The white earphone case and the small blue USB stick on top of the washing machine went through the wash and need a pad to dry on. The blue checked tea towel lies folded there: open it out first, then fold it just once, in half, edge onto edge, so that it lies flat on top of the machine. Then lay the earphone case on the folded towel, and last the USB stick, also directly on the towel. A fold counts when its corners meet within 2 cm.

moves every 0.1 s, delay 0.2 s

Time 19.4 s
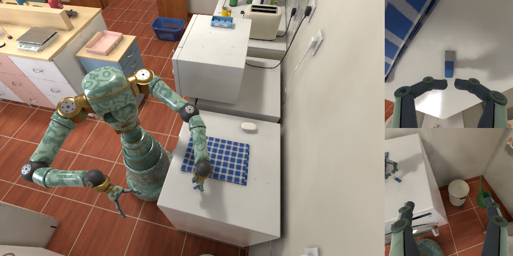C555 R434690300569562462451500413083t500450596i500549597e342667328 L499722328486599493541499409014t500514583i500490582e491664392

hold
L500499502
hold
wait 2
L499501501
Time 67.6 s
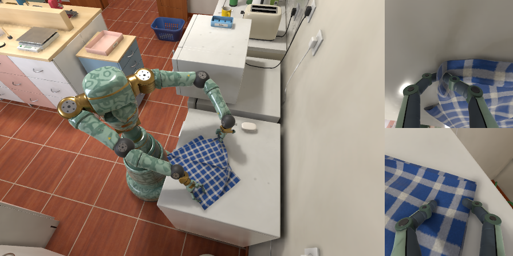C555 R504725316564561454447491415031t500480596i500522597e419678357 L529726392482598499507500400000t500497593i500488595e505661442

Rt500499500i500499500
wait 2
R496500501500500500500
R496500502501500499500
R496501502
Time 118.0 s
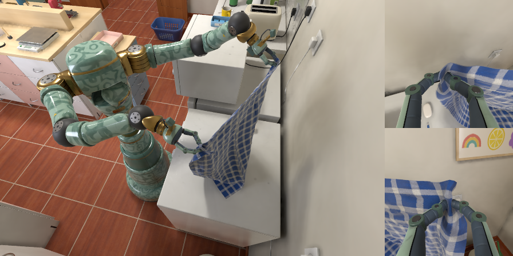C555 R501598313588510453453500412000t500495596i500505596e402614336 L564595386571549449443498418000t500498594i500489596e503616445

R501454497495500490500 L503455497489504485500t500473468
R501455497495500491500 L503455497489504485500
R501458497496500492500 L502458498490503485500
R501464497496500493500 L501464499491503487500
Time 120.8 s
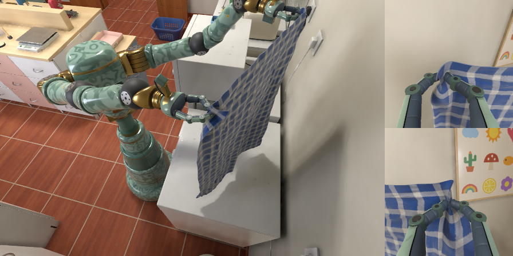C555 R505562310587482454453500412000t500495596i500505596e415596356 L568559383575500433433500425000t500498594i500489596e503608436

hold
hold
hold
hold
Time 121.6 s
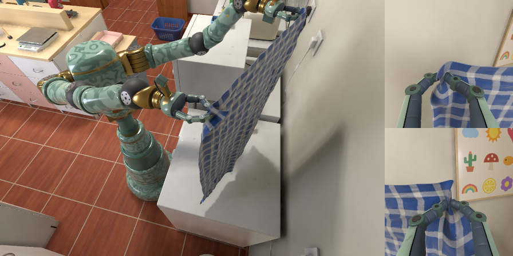C555 R505562310587482454453500412000t500495596i500505596e415596356 L568559383575500433433500425000t500498594i500489596e503608436

hold
hold
hold
hold
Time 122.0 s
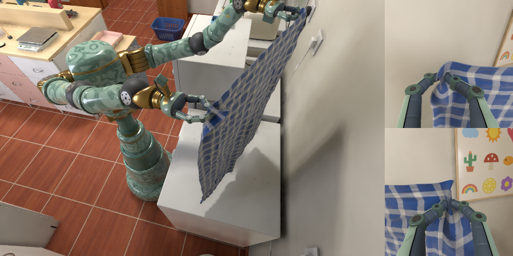C555 R505562310587482454453500412000t500495596i500505596e415596356 L568559383575500433433500425000t500498594i500489596e503608436

hold
hold
hold
hold
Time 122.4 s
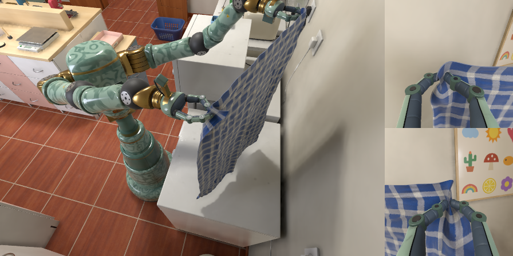C555 R505562310587482454453500412000t500495596i500505596e415596356 L568559383575500433433500425000t500498594i500489596e503608436

hold
hold
hold
hold
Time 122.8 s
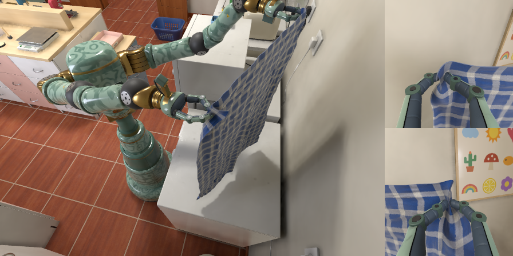C555 R505562310587482454453500412000t500495596i500505596e415596356 L568559383575500433433500425000t500498594i500489596e503608436

hold
hold
hold
hold
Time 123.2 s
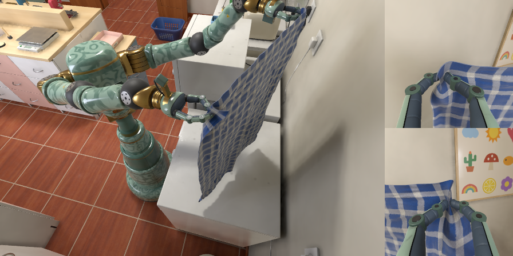C555 R505562310587482454453500412000t500495596i500505596e415596356 L568559383575500433433500425000t500498594i500489596e503608436

hold
hold
hold
hold
hold
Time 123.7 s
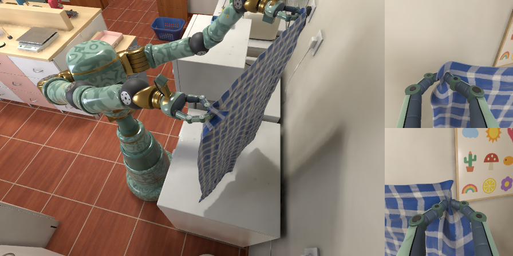C555 R505562310587482454453500412000t500495596i500505596e415596356 L568559383575500433433500425000t500498594i500489596e503608436

hold
hold
hold
hold
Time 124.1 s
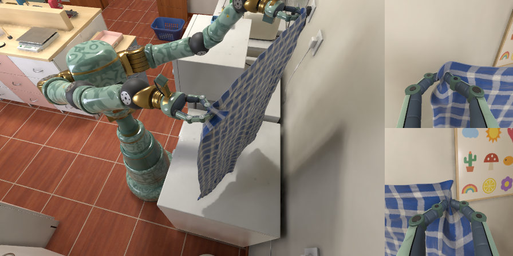C555 R505562310587482454453500412000t500495596i500505596e415596356 L568559383575500433433500425000t500498594i500489596e503608436

hold
hold
hold
hold
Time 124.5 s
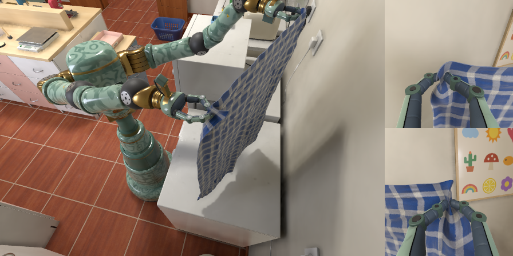C555 R505562310587482454453500412000t500495596i500505596e415596356 L568559383575500433433500425000t500498594i500489596e503608436

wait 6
R493499504 L496499502
R491501506500500501500e485499481 L493501504501500500500
R487505507501500501500e479498476 L489503507501501501500
R485509510502500502500 L486505510502501501500
R482510515502499502500 L484508514502501502500
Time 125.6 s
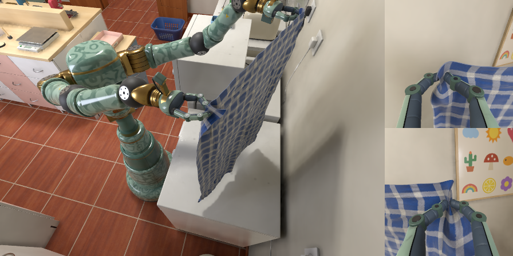C555 R504562311587483454453500412000t500495596i500505596e412595352 L566560384575501433433500425000t500498594i500489596e503608437

R479510517502499503500 L481510517502500503500
R477512519502500504500 L478512519503501503500
R476514520502500505500 L477513519504501504500
R475517520503499506500 L476516520505501505500
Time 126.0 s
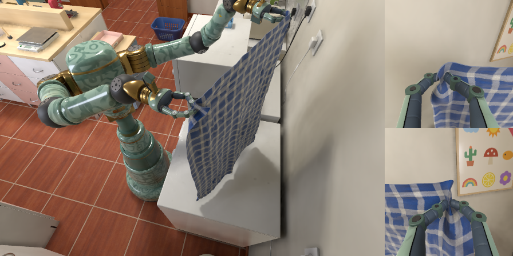C555 R497567317588488454454500411000t500495596i500505596e401596341 L560564390574505433433500426000t500498594i500489596e503612445

R475520520504499508500 L475519521506502506500
R474523521505499510500 L474523522508502508500
R473527522506500511500 L474527523509502510500
R473530523507500513500 L473530523510502511500
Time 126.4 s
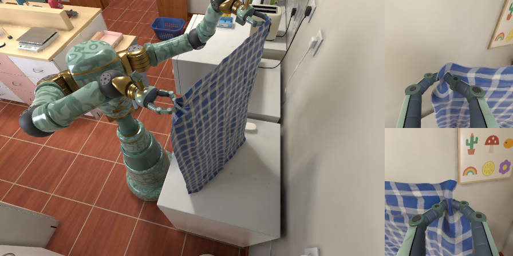C555 R487575325589499454454500411000t500495596i500505596e391598335 L550572398571516432431500428000t500498594i500489596e501616457

R473533523508499515500 L473533523512502512500
R472535523508499516500 L473536523513502513500
R472537522508499516500 L472537523514501514500
R473538522508499517500e489499497 L472539523515500514500e483504521
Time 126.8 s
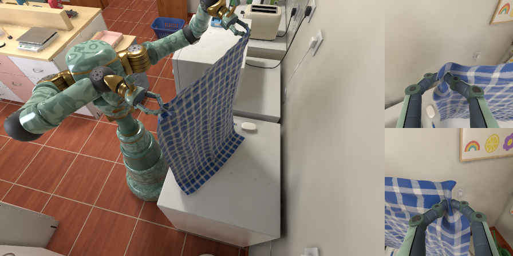C555 R476589335587521456455500411000t500495596i500505596e383598331 L539585407565538434429500429000t500498594i500489596e494618470

R473539522509499517500e491499498 L473540522515500515500
R474539522509500517500 L474540522515499516500
R474540522509500518500 L474540522515498517500
R474540521509500518500 L474540522515496518500
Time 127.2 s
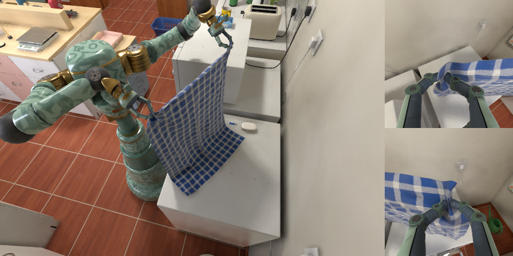C555 R465606344579547461456500410000t500495596i500505596e378598330 L528603417554563445429500430000t500498594i500489596e487619480

R474540521509500518500 L474540521515495518500
R475540521509500519500 L475540521515494518500
R475540521509500519500 L476541521515493519500e487500510
R475541521509499518500 L476541520516493519500
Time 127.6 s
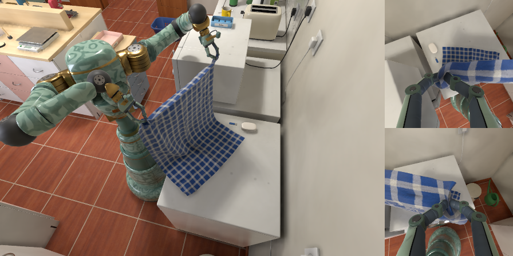C555 R455624353563571469456500410000t500495596i500505596e377600329 L518621426538586464434498425000t500498594i500490596e479619487

R476541520509499518500 L476541520516493519500
R478541518509500518500 L478541518515493519500
R481541515508500517500e511514500 L482542515513493518500
R487542511507500515500 L488542510512494516500
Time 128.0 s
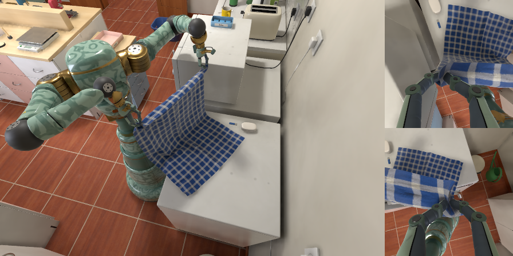C555 R445642362542589480456500410000t500495596i500505596e380605328 L508639435514598488442498418000t500498593i500490595e474618492

R494542505506501511500 L495542505510496513500
R503541497503502506500 L504541497506498508500e515502490
R511539490500502501500 L511540490e520505485
R518537483497502495500 L519538484499501499500e523505482
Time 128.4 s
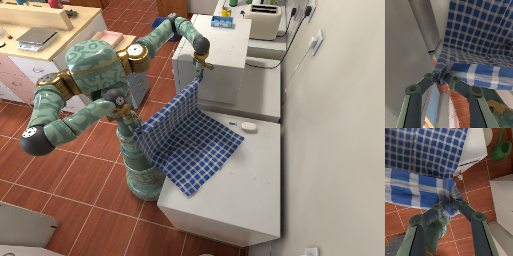C555 R440660366523597489455500411000t500495596i500505596e384613327 L503657438492600504449500414000t500498593i500490595e474616491

R522535479495503491500 L524537479497503495500e525506479
R525533477493504488500 L527536475495504492500e525508477
R527532475492504486500 L529535474494505491500e523510478
R527532474491504485500 L530535474494506490500e523510475
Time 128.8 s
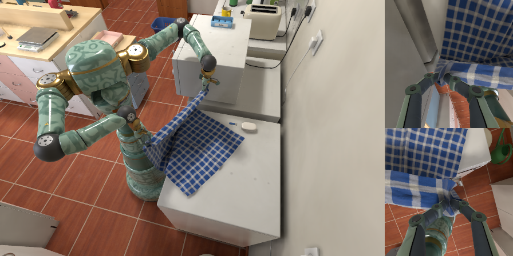C555 R449675359529594484452500412000t500495596i500505596e386623327 L512673431494600503447500415000t500498593i500490595e482618485

R527531474491504486500 L530534474494506490500
R528532474492503487500 L530535474494505491500
R528533474492502487500 L530535474493504491500
R527534475493500489500 L529536475493503491500
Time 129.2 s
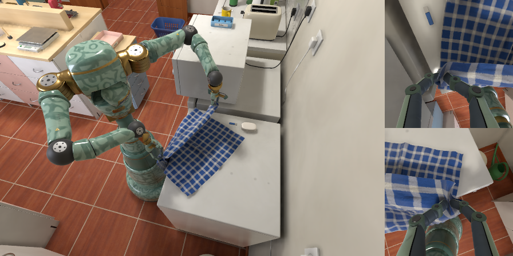C555 R461689348545584471447500415000t500495596i500505596e388633329 L525688420507600495440500420000t500498593i500490595e491622475

R527535475494499490500 L528536475494502491500
R526536475495497492500 L526536476495501492500
R525535476496496494500 L524535478495501493500
R521530479496496495500 L521530482495500494500i500538453
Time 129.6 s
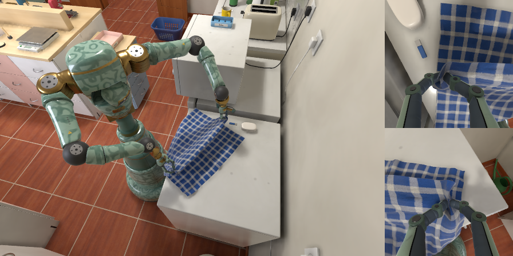C555 R473704338557574465447501415000t500495596i500505596e392645334 L537704409518597485438500422000t500497593i500490595e499627462

R516524483497497496500 L516523485496500495500
R511516488498498497500 L510516490497500496500
R506509492 L506509494
R502504496499499499500 L502504498
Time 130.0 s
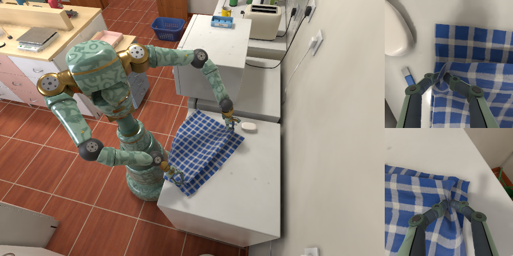C555 R482716330563570465451501413000t500495596i500505596e399653342 L546716401525595479437500422000t500497593i500490595e502635449

R499501499499500499500 L500500499500500499500t500475474i500538459
Lt500474470i500538453
hold
hold
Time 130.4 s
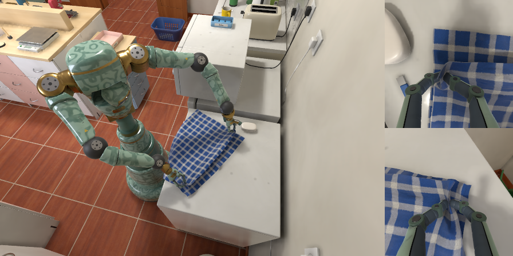C555 R483718329564568465451500413000t500495596i500505596e401656345 L548718400527594479437500422000t500497593i500490595e502637445

hold
R498499499 L500499499
R498500499499501501500 L503500496
R498501498498502503500 L507501492
R498502496497503504500 L511502490500501500500
R498503496497503504500 L512503489
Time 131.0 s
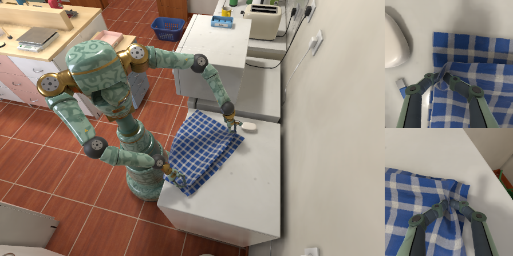C555 R483718328563568463451499413000t500495596i500505596e401656345 L549718399527594479437500422000t500497593i500490595e502638444

R498504497498502503500 L512503490500501499500
R499504499499502501500 L510503493
R500504500500501500500 L509504497
R501505502502501499500 L507504501499500499500
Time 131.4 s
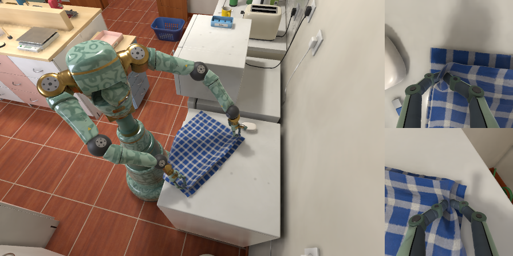C555 R483720327559570459448494415000t500495596i500505597e404656348 L555720394527594478436500423000t500497593i500490595e502643436

R502505503503501499500 L506504503
R503505503503500499500 L506504503
R502504502502500498500 L505504503500500499500
R500503501502500498500 L503502503
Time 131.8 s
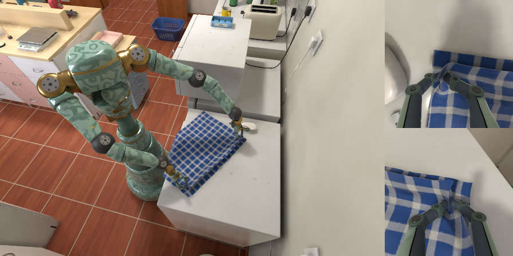C555 R485723328559571461447497415000t500494596i500505597e406657351 L558723393527594477436500423000t500498593i500490595e500647430

R499502501 L501501503
hold
Li500538454
hold
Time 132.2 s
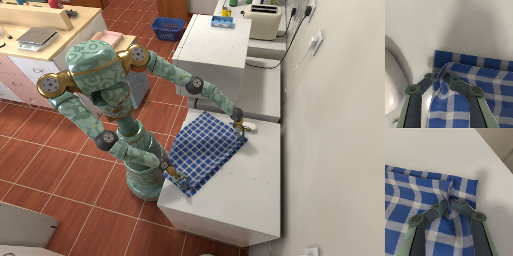C555 R487724328561570463447500415000t500494596i500505597e408659355 L560724393527593477436500423000t500497593i500490595e497652423

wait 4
R497498500 L498498502
Re500499495 Le506497510
Re498502490 Le510495516
Re495505486 Le510496517
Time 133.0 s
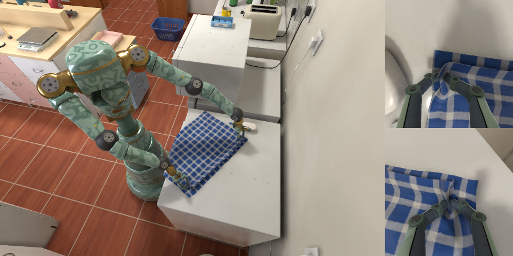C555 R487724328561570463447500415000t500494596i500505597e409659355 L560724393527594477436500423000t500497593i500490595e496653423

Re494506484 Le509498516
Re495507484 Le508501515
Re495507485 Le507502514
Re496507486 Le506504512
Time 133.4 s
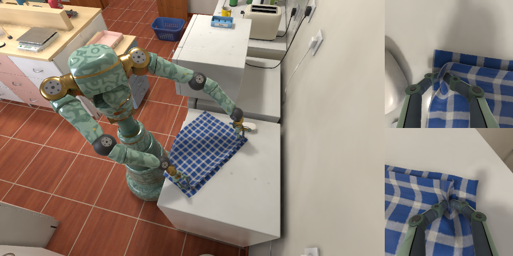C555 R487724328561570463447500415000t500494596i500505597e407660350 L560724394527593477436500423000t500497593i500490595e500651430

Re497507488 Le504505511
Re497507491 Le503506509
R497499500e498506493 Le502506506
Re499504495 L499499502e501504503
